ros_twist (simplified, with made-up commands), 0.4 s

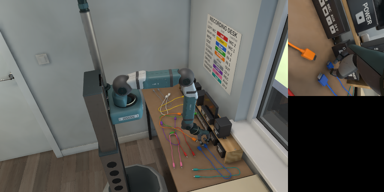R 544 -95 26, 9 -34 -94, 97 25 0, 9, tips 15 30 123, 16 64 124, 6 43 73. Base. Camera 39 -998 1219, 10 79 -60, 98 -20 -9

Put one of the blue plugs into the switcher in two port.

twist: {linear: {x: 0.000, y: -0.003, z: -0.026}, angular: {x: 0.02, y: 0.02, z: -0.02}}
gripper: {position: 0.014}
thumb: {thumb_x: -0.002, thumb_y: -0.010, thumb_z: 0.002}
index: {index_x: -0.002, index_y: 0.010, index_z: 0.003}
middle: {middle_x: 0.000, middle_y: 0.000, middle_z: 0.003}
cmd_vel: {linear: {x: 0.000, y: 0.000}, angular: {z: 0.000}}
